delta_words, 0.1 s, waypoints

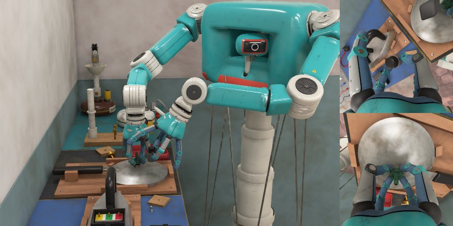R -109 549 1312, 0 100 1, -89 0 45, 29, tips 0 -23 123, 20 0 123, 0 19 123, -20 0 123. L -47 461 1139, -53 85 -4, -10 -2 100, 22, tips 0 16 123, 75 0 122, 0 -19 123, -75 0 122. Base. Camera 617, 0 29 96, 100 0 0

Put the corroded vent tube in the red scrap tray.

R left 1 away 1 cw 10 close 1t500499500i495500500m500496501r505500500 L left 1 tipaway 0 close 15t500486492i500500499m500518490r500500500 B499500499
